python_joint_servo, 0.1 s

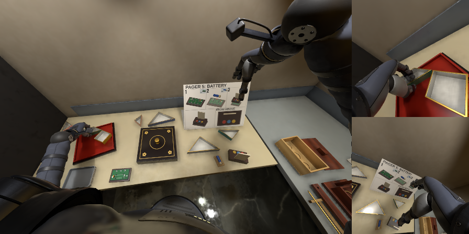R joints 88 35 -53 117 65 -113 66, 492 -127 447, 0 0 -100, 100 0 0, 96, tips 15 -12 123, 21 106 124, 4 106 125, -13 107 122, -28 104 102. L joints -16 34 33 90 30 -45 10, 415 630 44, 19 10 -98, -81 -54 -21, 14, tips 15 -32 124, 24 -61 126, 6 -62 125, -10 -41 63, -22 -40 56. Torso joints 770. Base. Camera 126 15 677, 63 12 -76, 19 -98 0
right.servo_j([1.534, 0.603, -0.928, 2.034, 1.140, -1.974, 1.160])
right.gripper.move(0.096)
right.move_thumb(0.015, -0.012, 0.123)
right.move_index(0.021, 0.106, 0.124)
right.move_middle(0.004, 0.106, 0.125)
right.move_ring(-0.013, 0.107, 0.122)
right.move_little(-0.028, 0.104, 0.102)
left.servo_j([-0.279, 0.590, 0.569, 1.579, 0.526, -0.778, 0.179])
left.gripper.move(0.014)
left.move_thumb(0.015, -0.032, 0.124)
left.move_index(0.024, -0.061, 0.126)
left.move_middle(0.006, -0.062, 0.125)
left.move_ring(-0.010, -0.041, 0.063)
left.move_little(-0.022, -0.040, 0.056)
torso.move(0.770)
base.move(0.000, 0.000, 0.000)

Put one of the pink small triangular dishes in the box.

left.servo_j([-0.282, 0.610, 0.595, 1.624, 0.526, -0.837, 0.204])
left.gripper.move(0.015)
left.move_ring(-0.010, -0.041, 0.065)
left.move_little(-0.022, -0.040, 0.057)
